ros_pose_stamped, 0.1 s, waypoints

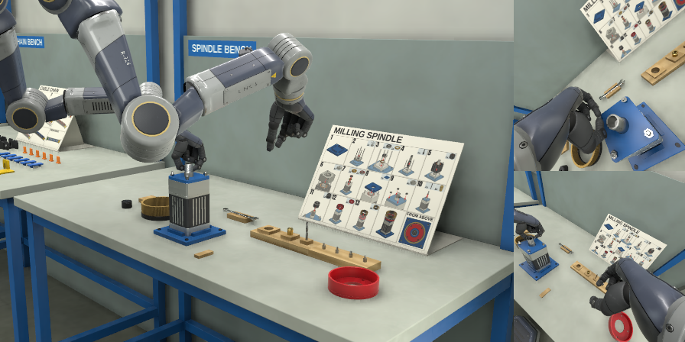R 465 -350 1152, -8 33 -94, 96 26 1, 12, tips 15 28 125, 15 66 125, 6 44 74, -10 40 66, -21 39 60. L 541 35 1010, -1 0 -100, -100 4 1, 0, tips 18 -37 105, 19 -57 108, 7 -45 63, -10 -42 56, -22 -41 52. Base. Camera -478 -1222 1382, 70 68 -22, 70 -71 1
right_pose: {position: {x: 0.4646, y: -0.3501, z: 1.1523}, orientation: {x: -0.598, y: -0.783, z: -0.108, w: 0.136}}
right_gripper: {position: 0.0116}
right_thumb: {thumb_x: 0.0150, thumb_y: 0.0283, thumb_z: 0.1246}
right_index: {index_x: 0.0153, index_y: 0.0661, index_z: 0.1251}
right_middle: {middle_x: 0.0064, middle_y: 0.0439, middle_z: 0.0745}
right_ring: {ring_x: -0.0096, ring_y: 0.0399, ring_z: 0.0657}
right_little: {little_x: -0.0215, little_y: 0.0392, little_z: 0.0595}
left_pose: {position: {x: 0.5408, y: 0.0346, z: 1.0102}, orientation: {x: 0.692, y: -0.722, z: -0.002, w: 0.002}}
left_gripper: {position: 0.0000}
left_thumb: {thumb_x: 0.0178, thumb_y: -0.0372, thumb_z: 0.1048}
left_index: {index_x: 0.0189, index_y: -0.0565, index_z: 0.1078}
left_middle: {middle_x: 0.0068, middle_y: -0.0447, middle_z: 0.0631}
left_ring: {ring_x: -0.0096, ring_y: -0.0416, ring_z: 0.0563}
left_little: {little_x: -0.0216, little_y: -0.0408, little_z: 0.0515}
base: {forward: 0.0000, left: 0.0000, turn_left: 0.000}

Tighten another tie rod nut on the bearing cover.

right_pose: {position: {x: 0.4640, y: -0.3501, z: 1.1528}, orientation: {x: -0.598, y: -0.783, z: -0.107, w: 0.136}}
right_gripper: {position: 0.0117}
right_thumb: {thumb_x: 0.0150, thumb_y: 0.0285, thumb_z: 0.1247}
right_index: {index_x: 0.0152, index_y: 0.0658, index_z: 0.1250}
right_middle: {middle_x: 0.0064, middle_y: 0.0440, middle_z: 0.0747}
right_ring: {ring_x: -0.0096, ring_y: 0.0408, ring_z: 0.0654}
right_little: {little_x: -0.0209, little_y: 0.0391, little_z: 0.0592}
left_pose: {position: {x: 0.5406, y: 0.0347, z: 1.0103}, orientation: {x: 0.603, y: -0.798, z: 0.000, w: -0.001}}
left_gripper: {position: 0.0002}
left_thumb: {thumb_x: 0.0191, thumb_y: -0.0460, thumb_z: 0.1002}
left_index: {index_x: 0.0209, index_y: -0.0451, index_z: 0.1007}
left_middle: {middle_x: 0.0068, middle_y: -0.0443, middle_z: 0.0634}
left_ring: {ring_x: -0.0097, ring_y: -0.0418, ring_z: 0.0559}
left_little: {little_x: -0.0212, little_y: -0.0407, little_z: 0.0518}
base: {forward: -0.0004, left: 0.0000, turn_left: 0.000}
